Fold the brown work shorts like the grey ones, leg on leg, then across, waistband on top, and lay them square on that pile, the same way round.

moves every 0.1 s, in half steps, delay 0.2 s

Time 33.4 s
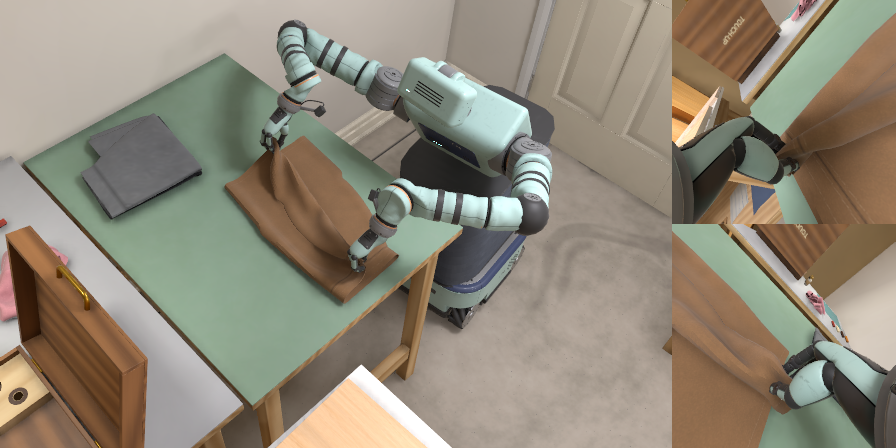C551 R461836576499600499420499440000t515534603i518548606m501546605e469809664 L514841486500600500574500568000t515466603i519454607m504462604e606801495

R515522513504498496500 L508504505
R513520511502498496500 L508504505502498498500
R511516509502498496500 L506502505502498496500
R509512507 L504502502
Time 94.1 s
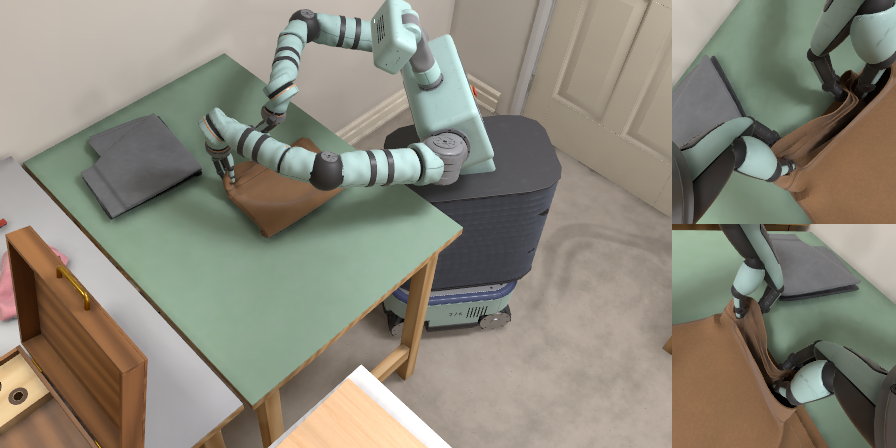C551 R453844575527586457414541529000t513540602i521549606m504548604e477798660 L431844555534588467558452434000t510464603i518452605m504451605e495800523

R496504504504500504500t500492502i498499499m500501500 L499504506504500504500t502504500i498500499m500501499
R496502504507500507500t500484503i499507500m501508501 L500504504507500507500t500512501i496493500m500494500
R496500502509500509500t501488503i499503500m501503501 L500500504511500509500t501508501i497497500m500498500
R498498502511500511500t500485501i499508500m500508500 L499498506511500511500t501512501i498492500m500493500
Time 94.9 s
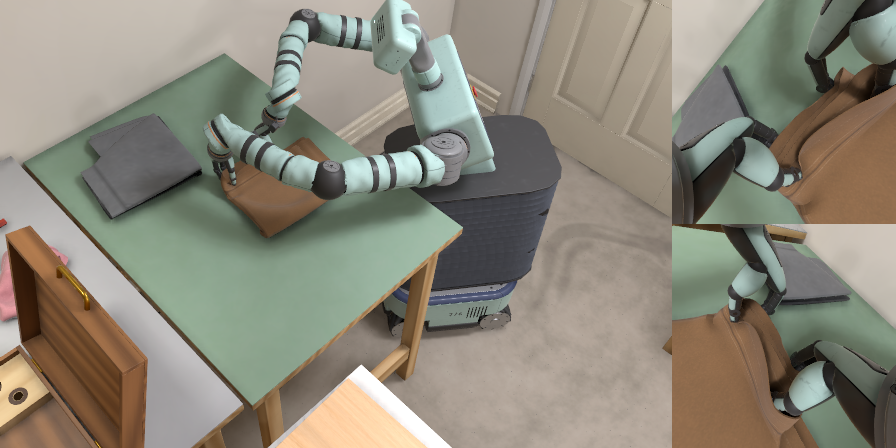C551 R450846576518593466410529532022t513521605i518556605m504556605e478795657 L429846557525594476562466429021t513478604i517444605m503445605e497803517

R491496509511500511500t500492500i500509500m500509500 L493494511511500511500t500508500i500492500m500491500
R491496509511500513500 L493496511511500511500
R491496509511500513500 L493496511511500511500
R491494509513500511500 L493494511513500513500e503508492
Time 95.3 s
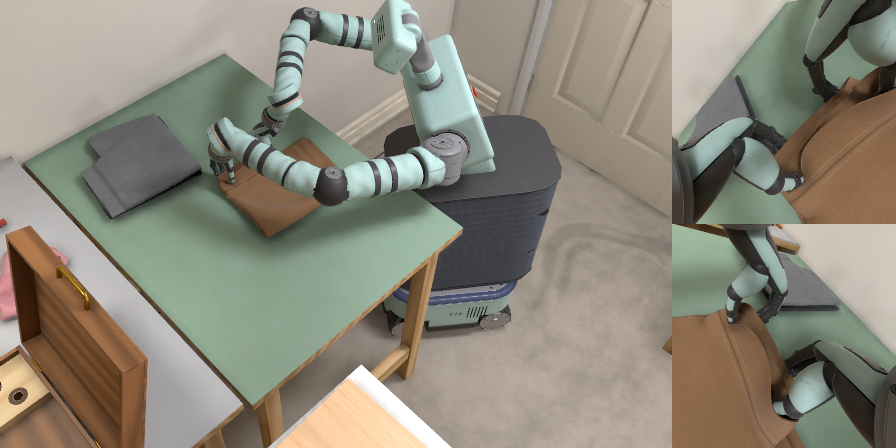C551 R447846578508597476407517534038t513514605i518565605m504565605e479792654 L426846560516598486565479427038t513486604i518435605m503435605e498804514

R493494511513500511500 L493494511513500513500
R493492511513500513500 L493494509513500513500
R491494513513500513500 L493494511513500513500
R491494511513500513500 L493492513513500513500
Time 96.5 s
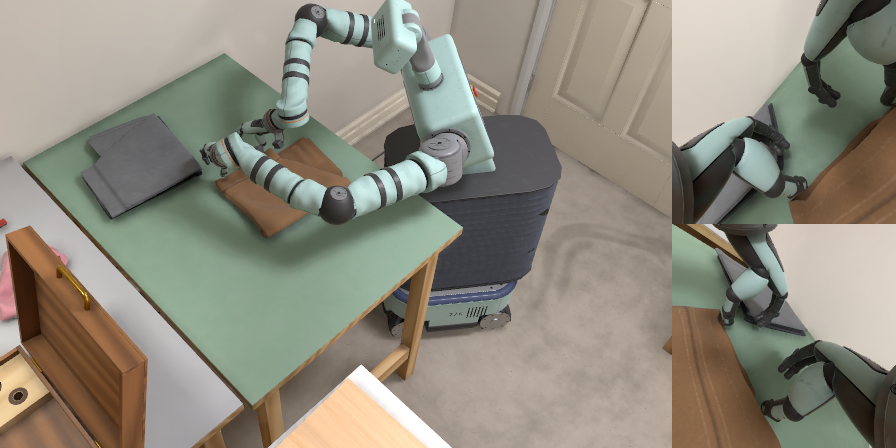C551 R440844585481598504408481534042t513513605i518567605m504567605e484784646 L419844568488598514565519426042t513488604i517434605m503433605e501813506

R493482513506500505500 L493482513503500506500
R495480512504500504500 L495480512504500504500
R495482508 L497482508504500502500
R495480506504500502500 L497480506504500502500
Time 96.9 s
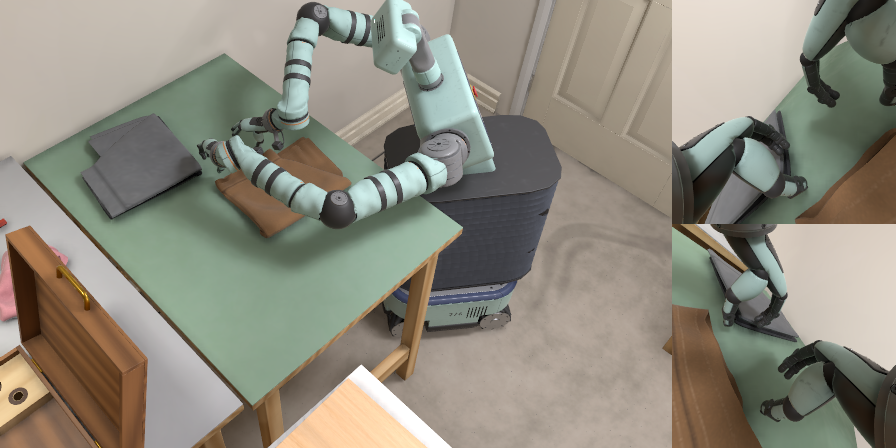C551 R438842588476597509409474532042t513512605i518567605m504567605e485782646 L417842570482596520564527428042t513488604i517434605m503433605e501813507

R497480506504500504500 L499480506
R502486504 L502486504500500502500
L502492502500500502500
L502496502
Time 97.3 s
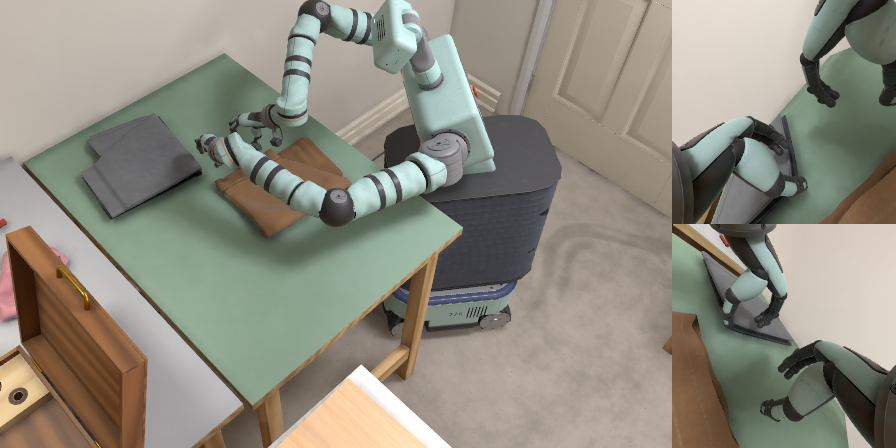C551 R436838589473596511410471532042t513512605i518567605m504567605e486780646 L416838571481596522563529428042t513488604i517434605m503433605e501812507

hold
R502496502500502500500t500498500i500502500m500502500 L504496500t500503500i500497500m500498500
R506492501500504498500t500492500i500507500m500507500 L505492494t500508500i500492500m500492500
R510488499498506498500t500492500i500507500m500507500 L505488488498498498500t500508500
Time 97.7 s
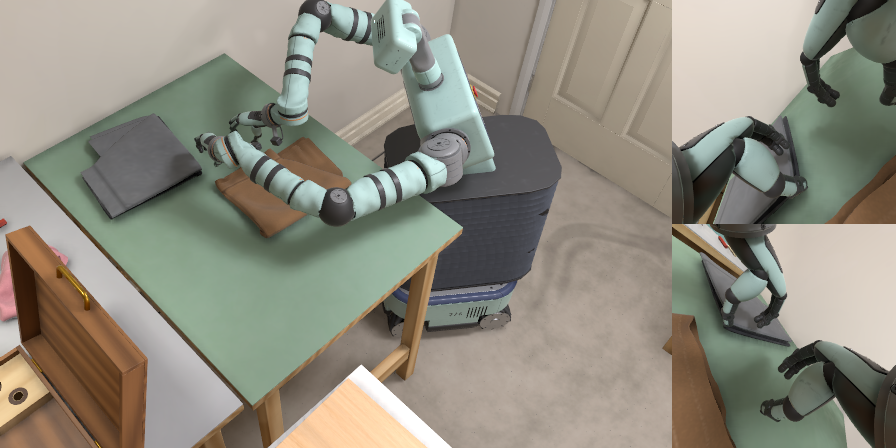C551 R436838589473596512410471532042t513512605i518567605m504567605e486780646 L416838571480596522563529428042t513488604i517433605m503433605e501812507

R512486497498508498500 L506486482496496498500
R514484495496510496500 L504484476496494498500
R516484495496512496500i500501500m500501500 L505482470496492496500
R518484496496514496500 L507482469496492496500
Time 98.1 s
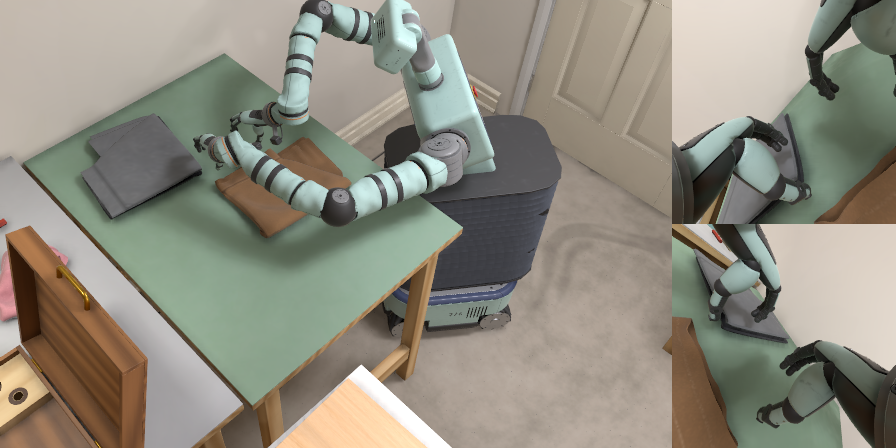C551 R439835587477597511412474539057t512505605i518574605m504574605e487778644 L416835566481596519566527430057t512496604i517426605m503425605e502810505

R519484494496516496500 L507486465494494495500
R521488494497518494500 L507488465495492493500
R521492494497518494500 L505490464497492494500
R521492494496516496500 L505490464496492496500
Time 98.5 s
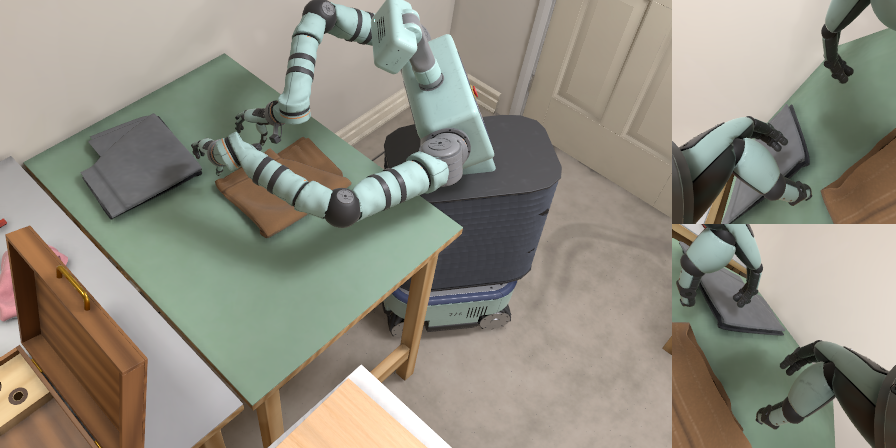C551 R443833586481598511416478549057t513504605i518574605m504574605e489777640 L417834558484598515571522433058t512496604i517426605m503425605e504808503

R520492496496516496500 L507492469494492495500
R518494496496514496500 L507494472494494495500
R514496497496510496500 L504496478496496498500
R510496499498508498500 L503496484498496498500
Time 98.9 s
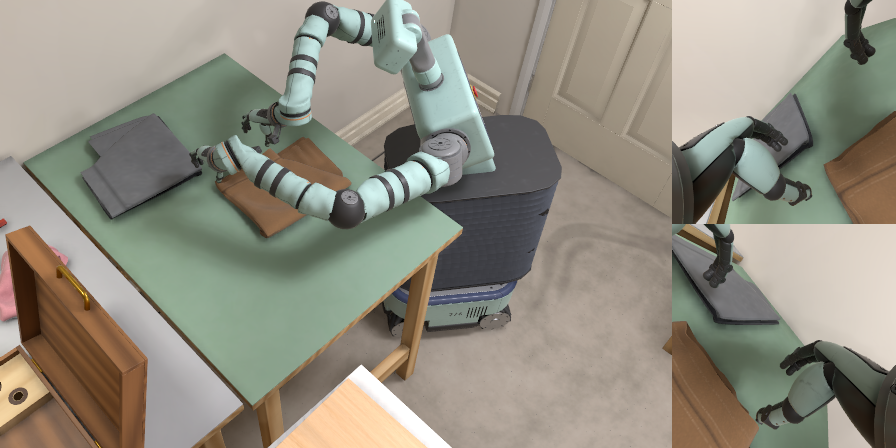C551 R447833584486598511422483559057t513504605i518574605m504574605e491776636 L418832551487598512575517436058t512496604i517426605m503425605e506806500

L503496492
R504496502500502500500
hold
hold
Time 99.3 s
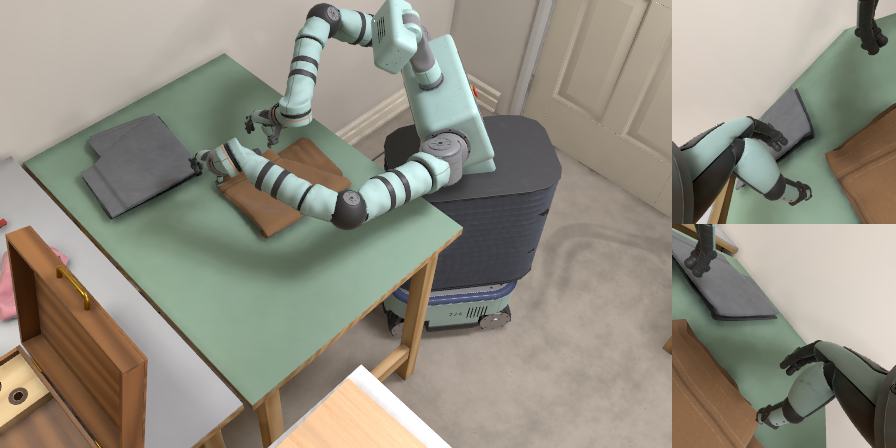C551 R448832584488599511424484563057t513504605i518574605m504574605e491776635 L418832548488599511576516437058t512496604i517426605m503425605e507806500

R502498502
B496504498
B489512495
B481521492
L511492495500500502500 B474529489
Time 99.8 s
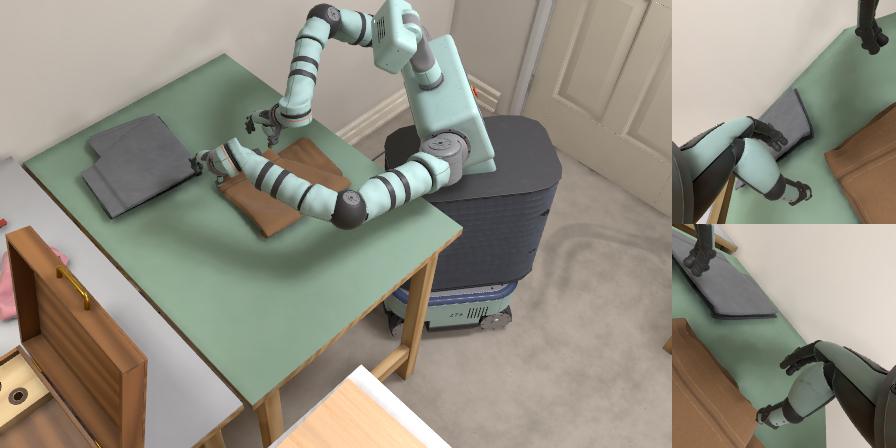C551 R451833583488599510424484564057t513504605i518574605m504574605e494776634 L420833548488599510576516437058t512496604i517426605m503425605e509806498

B467536486
B463542484
B460545483
B458547482
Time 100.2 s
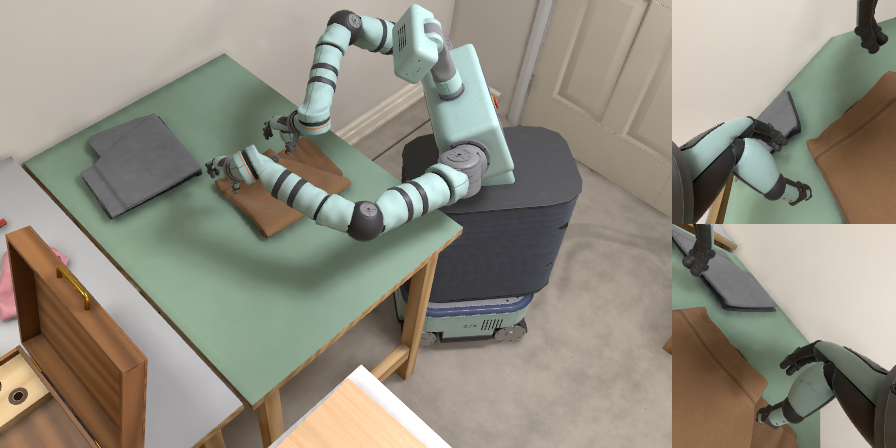C551 R467832574488599511427484567057t513504605i518574605m504574605e511776624 L436832540488599511573516433058t512496604i517426605m503425605e520806488

B457547481
B459546482
L502496504 B462543484
B466538485
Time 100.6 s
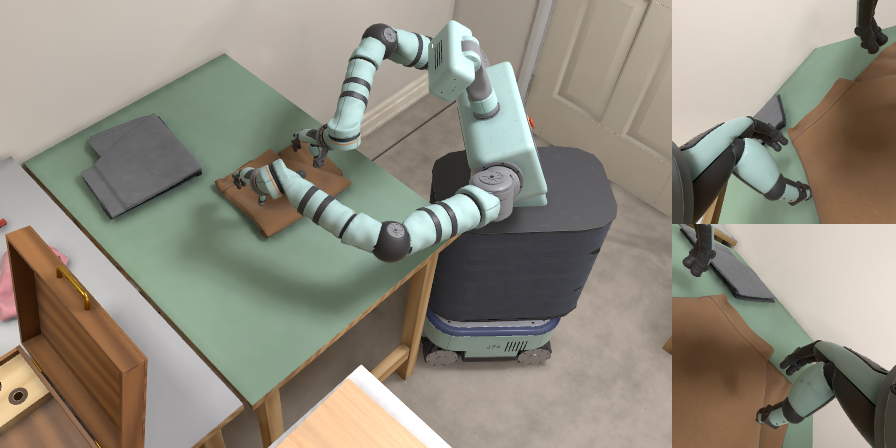C551 R486832562489599512431484571057t513504605i518574605m504574605e532776610 L453832530489599512569516429058t512496604i517426605m503425605e534806474

B471532487
B477525490
B485517494
B493508497
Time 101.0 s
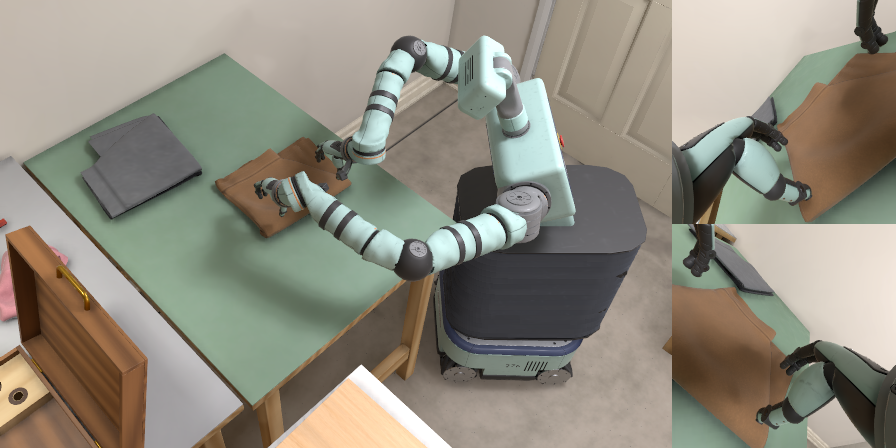C551 R497832555489599512434484573057t513504605i518574605m504574605e547777600 L462832524489599512566516427058t512496604i517426605m503425605e543806464

hold
hold
hold
hold
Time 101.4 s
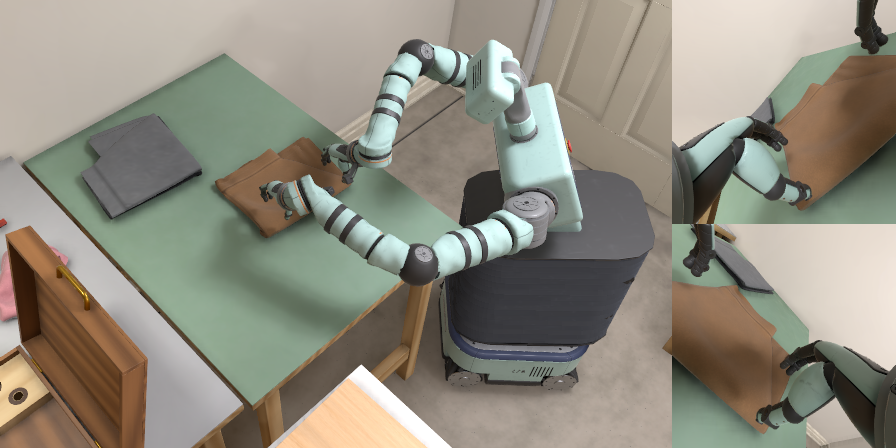C551 R498833555490599512434484574057t513504605i518574605m504574605e549777599 L463833524490599512566516427058t512496604i517426605m503425605e544806463

hold
hold
hold
hold
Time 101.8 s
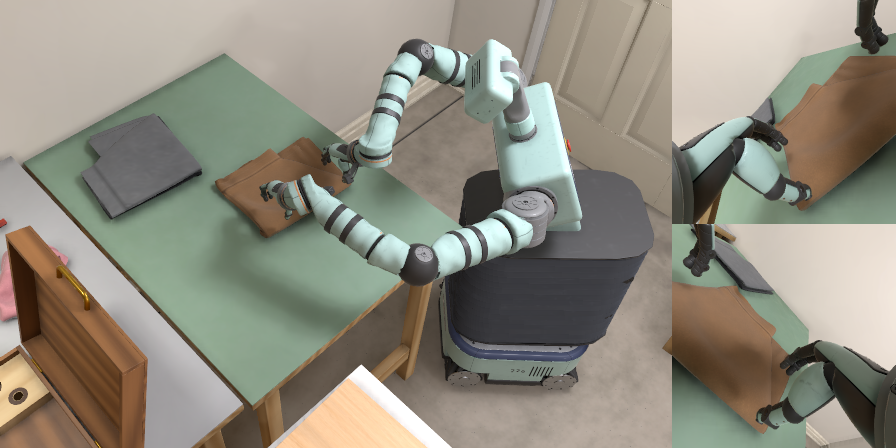C551 R499832554490599512434484573057t513504605i518574605m504574605e549776598 L464832523489599512566516427058t512496604i517426605m503425605e544806462

hold
R502502502 L504500500
R500508502 L502506502
R498512502 L500512502
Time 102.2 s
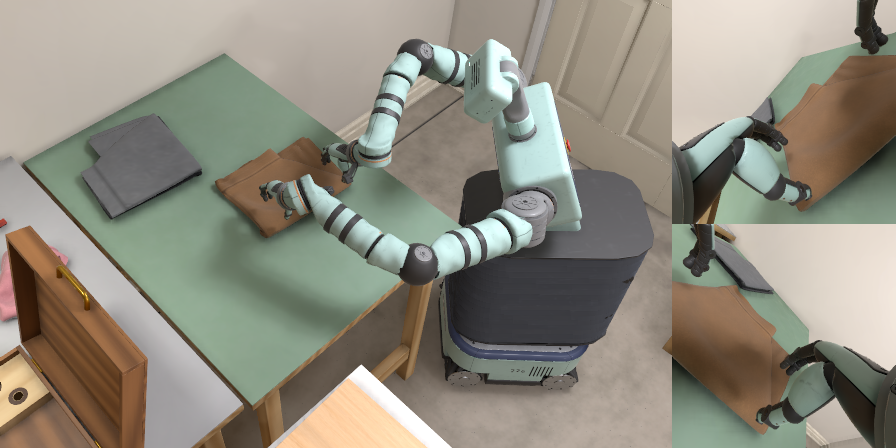C551 R498833554490599512434484573057t513504605i518574605m504574605e549777598 L464833523489599512566516427058t512496604i517426605m503425605e544806462

R498514502 L500516502
R500518502 L502518502
R500520502500498502500 L502520502500498500500
R500522502 L502522502
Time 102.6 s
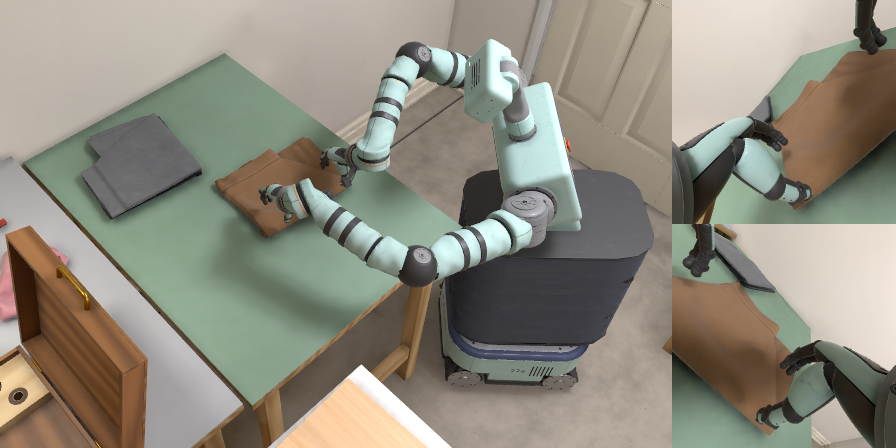C551 R497837554490599512434484573057t513504605i518574605m504574605e548779598 L463837523489599512566516427058t512496604i517426605m503425605e544808462

R500524502 L502524502
R500524502498500500500 L502524502
R502524502 L502522502
R504520502 L504520502
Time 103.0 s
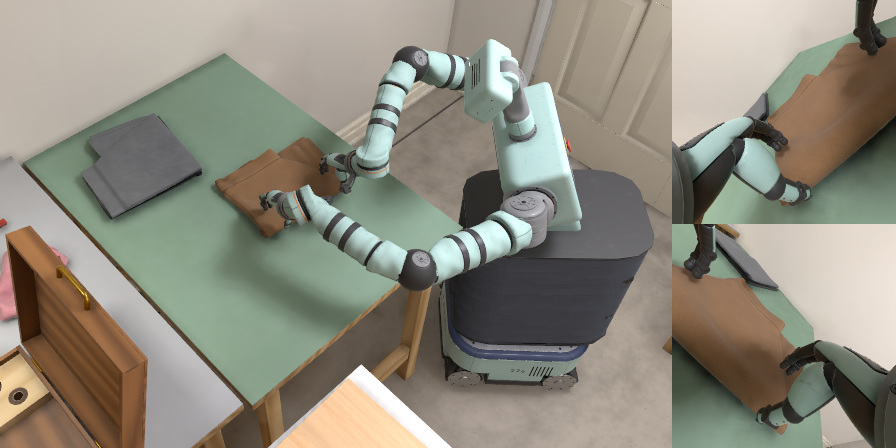C551 R497843554489599512434484573057t513504605i518574605m504574605e546782598 L463843523489599512567516427058t512496604i517426605m503425605e544811462

R502516502 L504516502
R502514500 L504512500
R502510500 L502508502
L502504502
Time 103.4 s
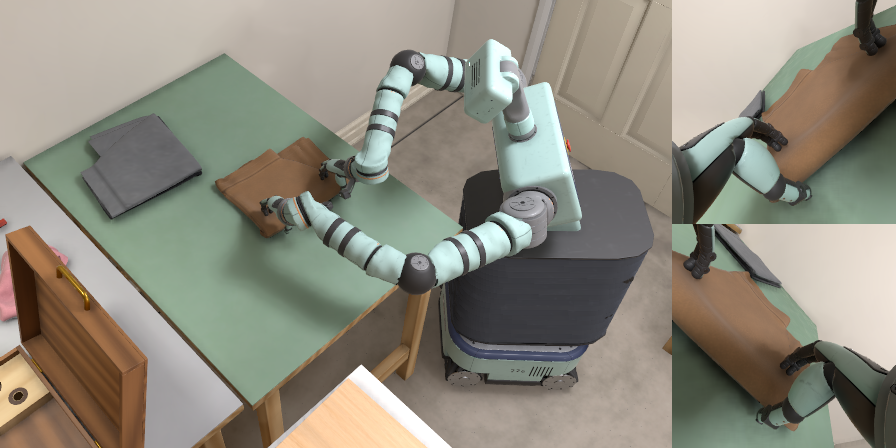C551 R497848554489599512434484573057t513504605i518574605m504574605e545785598 L463847523489599512567516427058t512496604i517426605m503425605e544813461

R502498502
hold
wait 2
R502498502 L502498502
L502500502
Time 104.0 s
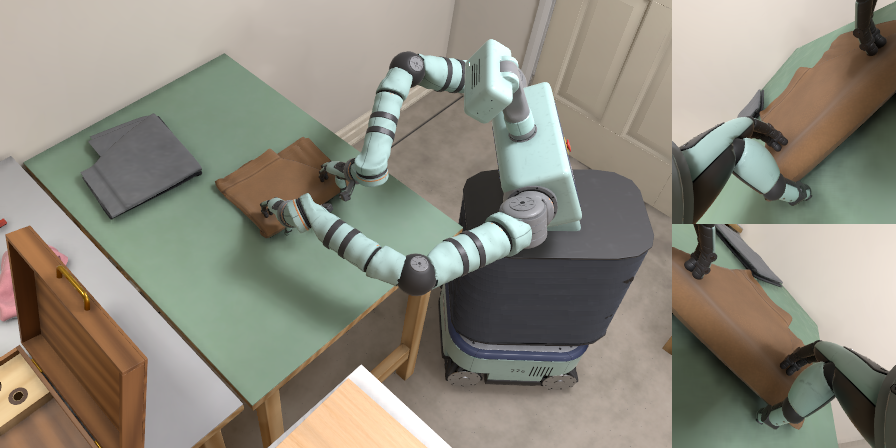C551 R497848554489599512434484573057t513504605i518574605m504574605e545786598 L463848523489599512567516427058t512496604i517426605m503425605e544814461

R504498502 L504502502
R504500502 L504502502
L502502502
L502502502
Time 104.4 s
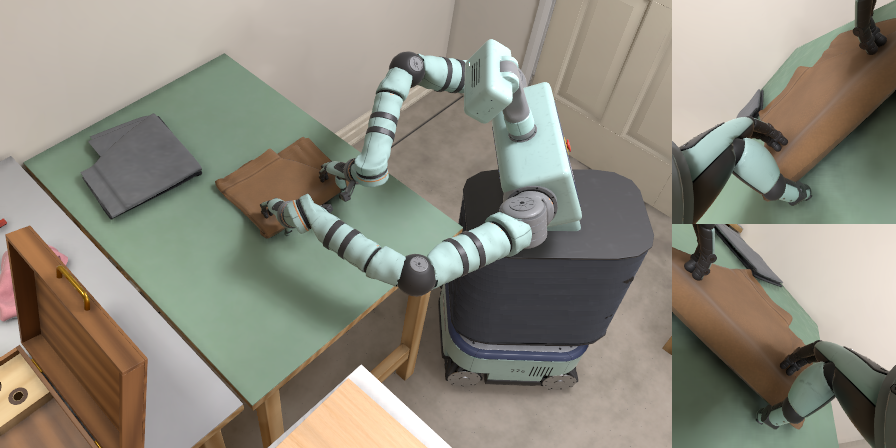C551 R497849554489599512434484573057t513504605i518574605m504574605e544786598 L463849524489599512567516427058t512496604i517426605m503425605e544814461

L502504502
R500500502
hold
hold
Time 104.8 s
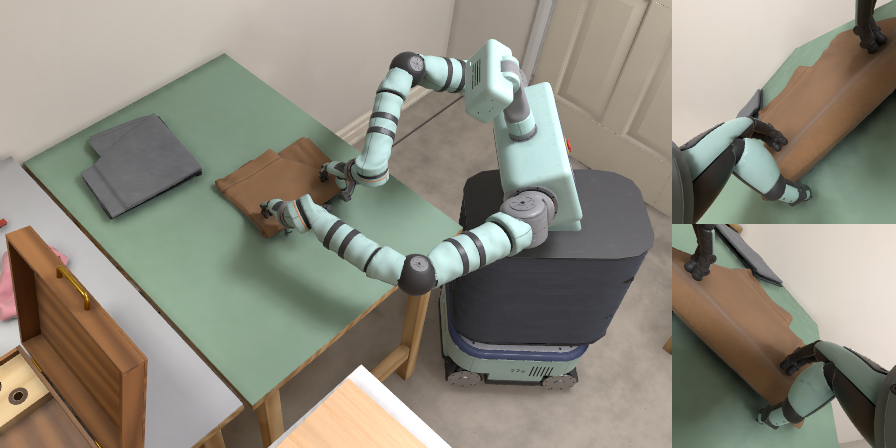C551 R497849554489599512434484573058t513504605i518574605m504574605e544786598 L463850524489599512567516427058t512496604i517426605m503425605e544814462

R502498502
R502500502 L502504502t501499500m501500500
hold
hold
Lt502499501
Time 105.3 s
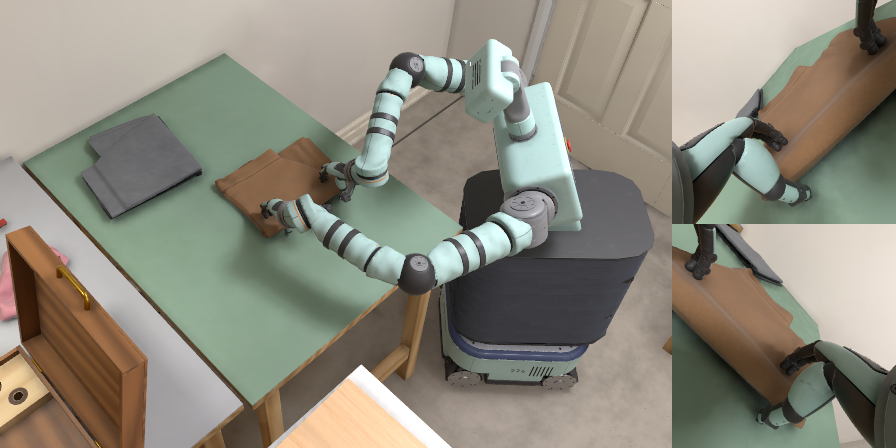C551 R497849554489599512434484573057t512504605i518574605m504574605e544786598 L463850524490599512567516427058t512496604i517426605m504425605e544814462

hold
Lm500500501
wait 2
Rt500501500i500498500m500498500 Lt501498500i500501500m499502500
R500498504t500507500i500495500m500497500 L500504502t501497500i500503500
R498500504t501517499i500489500m500494499 L500504504t501488500i500509500m500504499
R498500504t502527496i499483499m500491499 L500502504t501477498i500515499m500508499
R500498504t502527494i499481497m500488498 L500502504t502474496i500516498m500509498
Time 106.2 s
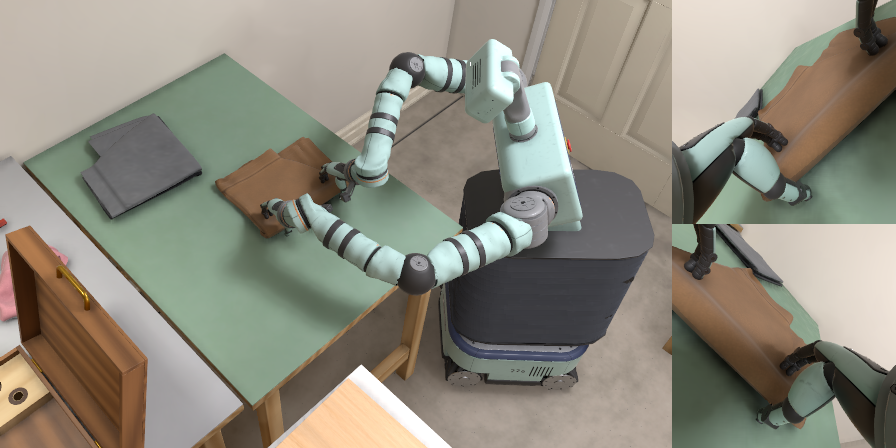C551 R497849554489599512434484573051t513508605i518571605m504572605e544786598 L463850524490599512567516427056t512496605i517428605m503427606e543814462

R499498506502500500500t499490501i500504500m500500501 L500500504t502476494i500516497m500512498
Ri501507500m500501501 L500498504500500502500t499511501i500494501m500501501
R502500504t498478502i501511501m500504501 L500500504502500502500t498520503i501489502m500497502
R499500506502500502500t500494500i501504500m500500501 L500502504502500502500i501490502m500498502
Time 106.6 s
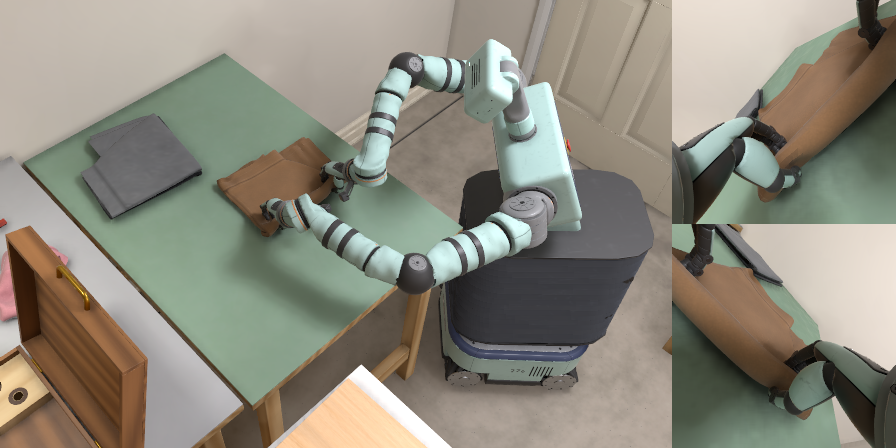C551 R496850555489599513434483573035t513517604i517564605m504566605e544786598 L462850525489599512567516427020t514473602i517442604m503437604e543815462

R497500506t500499500m500499501 L500500504t500507501i500494501m500499501
Rt500505500i500499500m500497500 L500502504500500502500t500501500i500502500m500502500
R498502504502500502500t500505500i499499500m500499499 L500504504502500502500t501490499i499507499m500502499
Rt501513498i499493499m500496498 L500504504502500502500t502479496i499514497m500505498
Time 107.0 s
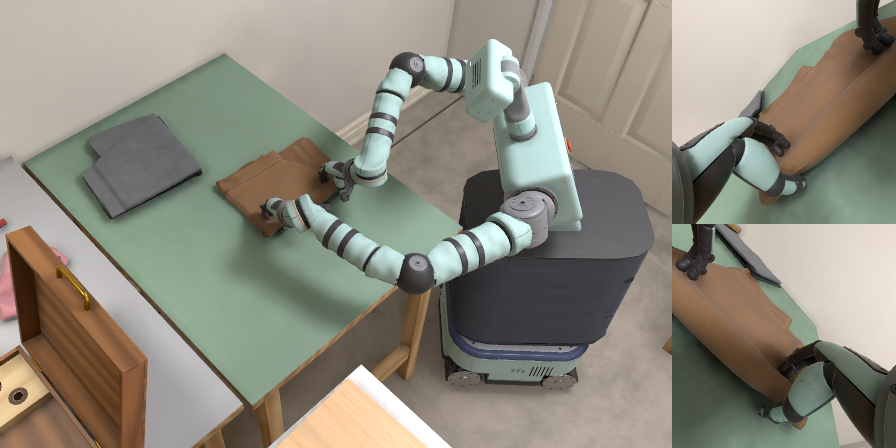C551 R496849556488598513434482573043t513511605i518568605m504565606e544786598 L462850525488598513566518427040t512487605i518432606m503436606e543815463

R497500506502500502500t502522495i499486498m500493498 L497504506502500502500t503470491i499519495m500508497
R497500506504500502500t502523494i500485497m500492498 L497500506504500502500t503471489i500520494m500511497
R500498504504500504500t502526490i500481495m500489497 L502500504504500504500i500516495m500509498
R500498504t502520492i500485495m500489498 L502502504t501487495i500513496m500507499
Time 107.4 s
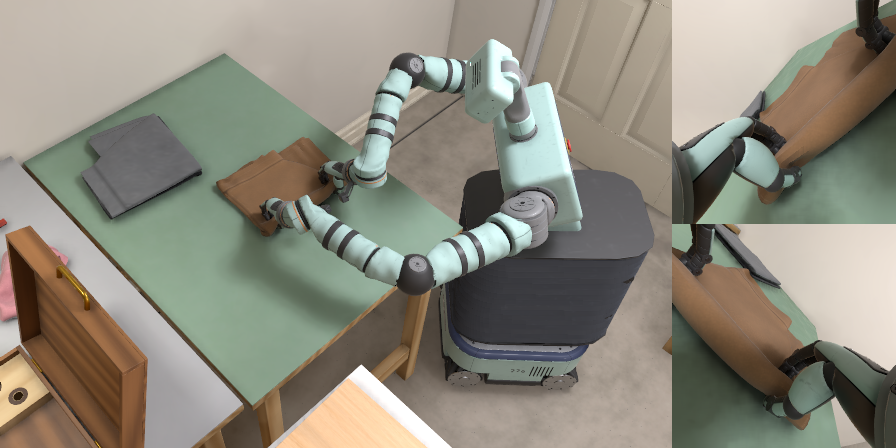C551 R495850556487598515434480572021t514525602i517558604m504560604e544786597 L461850526487598515566520428010t514467600i517446603m503442603e543816462

R500498504502500502500t501516494i499486496m500491499 L500500504502500502500t501489495
R499500506504500502500i499486495m500492498 L500502504504500502500t501487495i499514496m501507499
R500500504504500502500t501517492i499485495m500491498 L500504504504500502500t501488496
R500500504504500504500t502518491i500484494m500491497 L500504504502500504500t502486494i500515495m500508498
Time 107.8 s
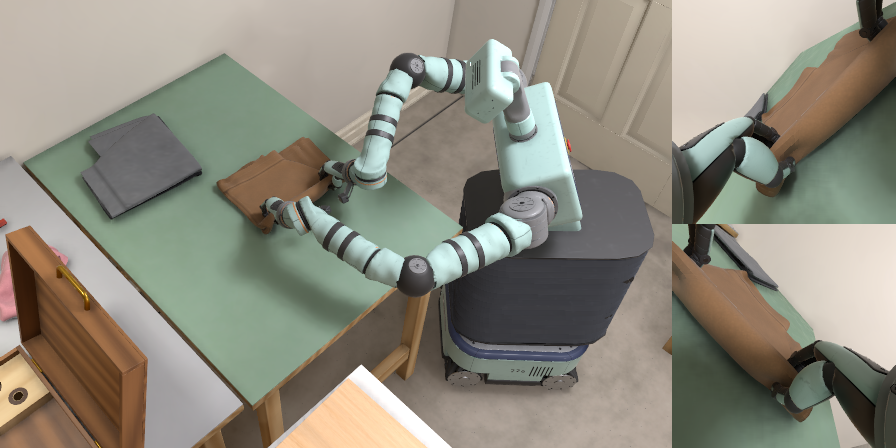C551 R495850557484597517434477572006t515535601i517553603m503553603e545786597 L461850526484597517566524428004t514463600i518447604m503446603e543817462

R499500506504500504500t502519491m501491497 L499504506502500504500t502484493i500517494m500509497
R499500506504500502500t502520490i500483493m501490497 L499502506504500502500t502484492
R498502504504500504500 L498502504504500504500t502482491i499518493m500510497
R498502504504500504500t502521490i500482493 L498504504506500505500t502481490i499519492m500510496
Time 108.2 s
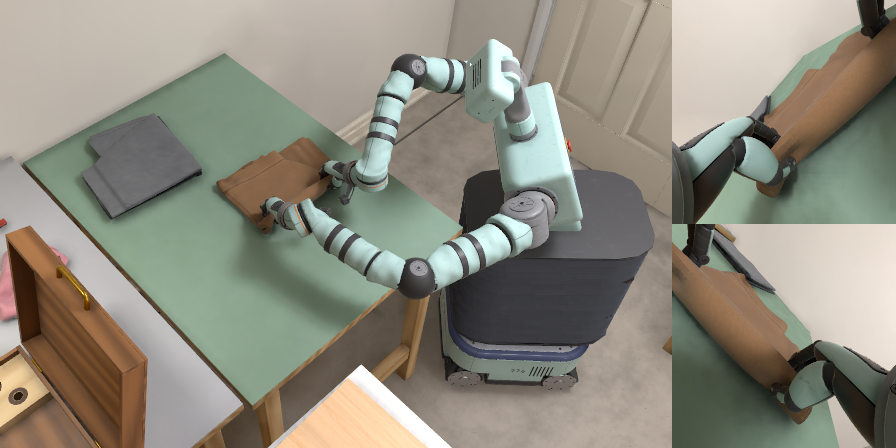C551 R494849557481596520435472571005t515535601i517552604m504552604e545786596 L460850527481596520565528429003t514463601i518447605m503447604e544818461

R500500504504500504500m500490496 L500504504504500504500
R500500504504500504500 L500502504504500504500m501510496
Rt502522489i501481492m500489496
R500500504 L500502502500500500500
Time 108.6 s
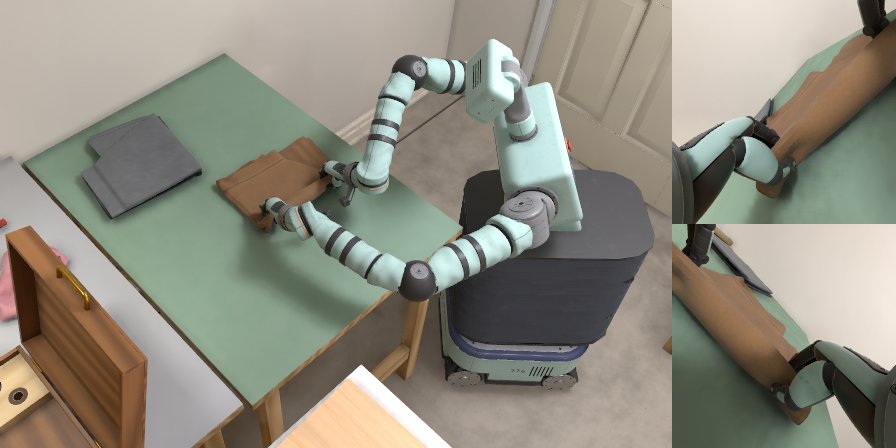C551 R494849557478595523436468570004t515535602i516552604m504551604e546786594 L460850527478595523564532430002t513463601i515447605m503448605e544820460

Lt503480490
R502500504500502500500t502523488 Li502520492
hold
Rm501489495
Lt500478488m500511495
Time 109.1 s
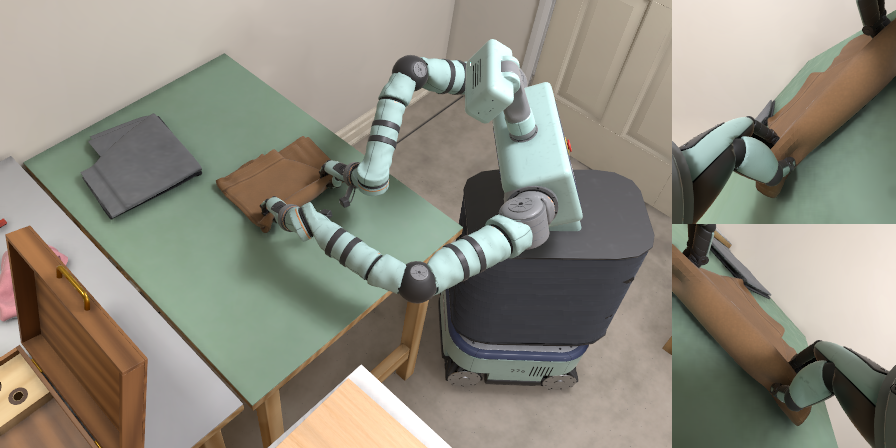C551 R494849558478595524436467570004t514534602i515551604m503550605e546785594 L460850527478594524564533430002t516463601i525449605m504447605e544820460

Li491517493
hold
R500498502 L502500502i492518492m500511495
R500492504500500500500 L500494502i495519491
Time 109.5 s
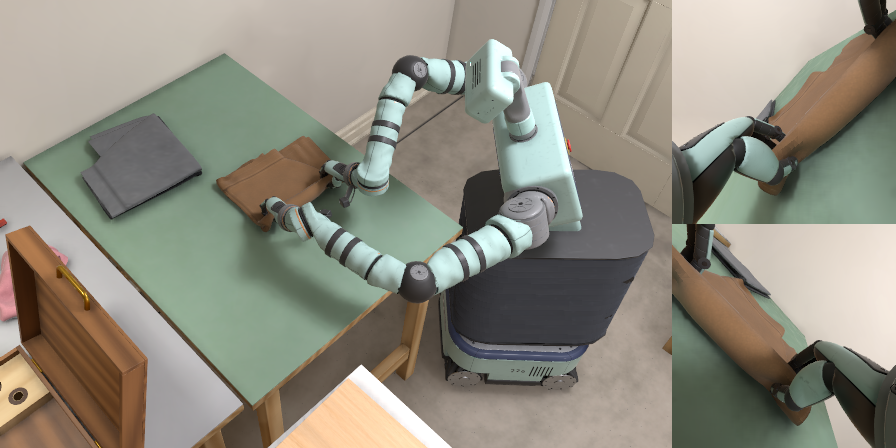C551 R494849558478595524436467570004t514534602i515551604m504550605e546785594 L460850527478594524564533430003t515463601i522449605m504448605e544820460

R500484504502500500500 L498486502500500502500i496520491
R497478506502500502500 L498476504502500502500
R497472506502500502500i502481492 L499468506504502502500i493518492m500512495
R497466508504500502500 L499464508i496519491
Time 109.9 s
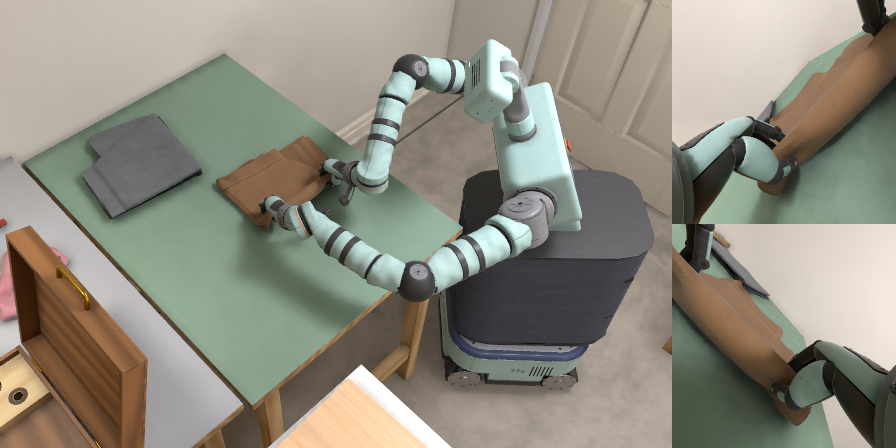C551 R493847558477594525436466569003t514535602i515551604m504550605e547784594 L459848528477594525564534431002t514463601i521449605m504448605e544819461

R497462508504500504500 L497462508502500504500
R495462510504500504500t500524488m500489495 L497460510504500504500t502477488i491516493
R493462511 L495460512504500504500
R493460513504500502500m500489495 L493458513504500504500i493518492
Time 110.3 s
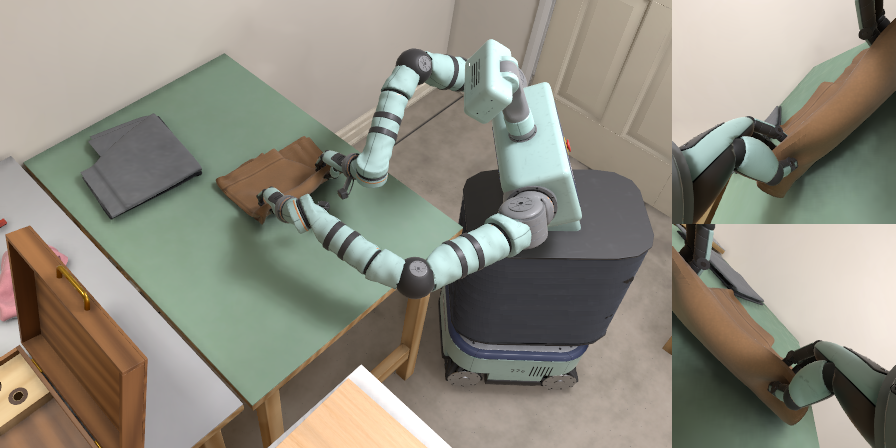C551 R492839560475593528437463569003t518534602i524549605m504550605e549779594 L458840529475593527562537431002t514464602i524450605m503448605e543817462

R491460513504500504500t499525487m500489495 L493458515504500502500t504477488i498520491
R491460515504500504500 L491458515504500502500
R491462515 L491462515
R489464515502500502500m501489495 L491464515502500504500i499521491
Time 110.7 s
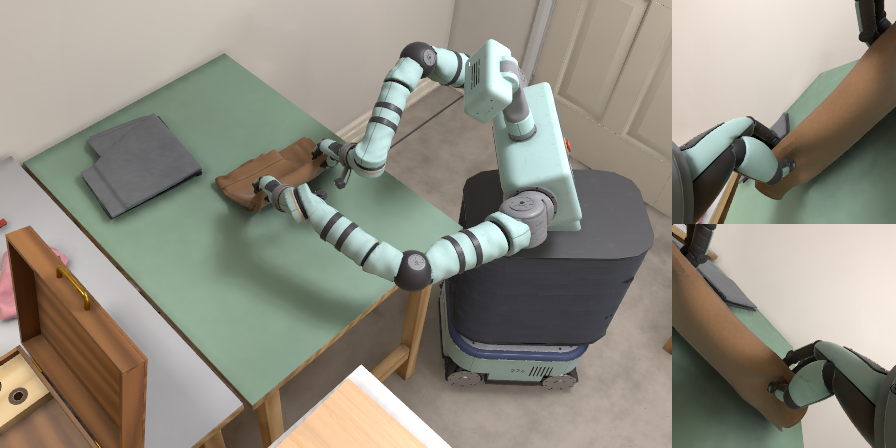C551 R489831562473592530438460568003t518534603i524549605m503549605e551775595 L455831532474592530561540432002t513464602i517449605m502449605e542814465

R489468515504500504500 L491466513504498504500
R491470515 L493470515t503476487
R493474513502500502500 L493474513502500502500m501512495
R495480512 L495478512
